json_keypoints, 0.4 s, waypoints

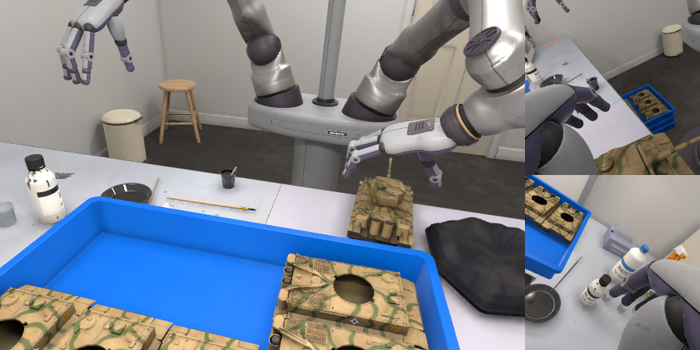R 570 -349 246, 0 0 -100, 100 -9 0, 106, tips 16 -12 136, 28 115 137, 6 116 138, -18 116 134. L 508 239 105, -30 -8 -95, -2 100 -8, 106, tips 16 27 126, 30 -130 128, 6 -131 128, -19 -131 124. Camera 1139 213 412, -82 -30 -48, -36 93 3
{"right": {"points": [569.6, -349.2, 366.1, 507.1, -343.4, 246.1, 632.2, -354.8, 246.1], "thumb": [16.4, -12.1, 135.7], "index": [28.4, 114.7, 137.3], "middle": [5.5, 115.7, 137.9], "ring": [-17.6, 115.8, 133.9]}, "left": {"points": [543.8, 249.0, 218.7, 506.6, 301.5, 99.6, 508.9, 176.4, 109.9], "thumb": [16.3, 27.1, 126.5], "index": [30.1, -129.7, 127.6], "middle": [5.5, -130.8, 128.4], "ring": [-19.2, -131.0, 124.1]}}

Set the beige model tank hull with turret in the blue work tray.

{"right": {"points": [569.8, -349.1, 366.0, 507.3, -343.4, 246.0, 632.4, -354.7, 246.0]}, "left": {"points": [545.5, 246.9, 168.3, 507.8, 298.4, 48.9, 510.0, 173.4, 60.2], "thumb": [16.3, 25.1, 127.5], "index": [30.1, -128.7, 127.6], "middle": [5.5, -129.8, 128.4], "ring": [-19.2, -128.0, 126.1]}}
